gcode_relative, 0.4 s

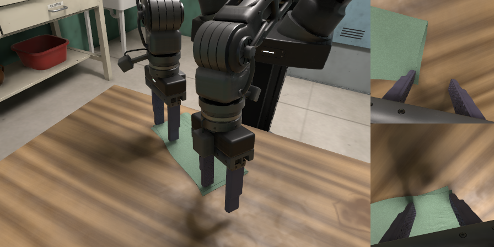R 566 -86 770, 3 5 -100, -55 -83 -5, 65. L 694 98 778, 10 14 -99, 55 82 17, 65. Camera 1018 168 1174, -73 -33 -60, -44 90 4

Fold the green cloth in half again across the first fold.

T1 G91 G1 X10.3 Y8.6 Z21.6 A0.5 B3.0 C0.0 S65.3
T2 G91 G1 X-66.5 Y12.2 Z25.3 A-6.4 B-0.2 C0.1 S65.0
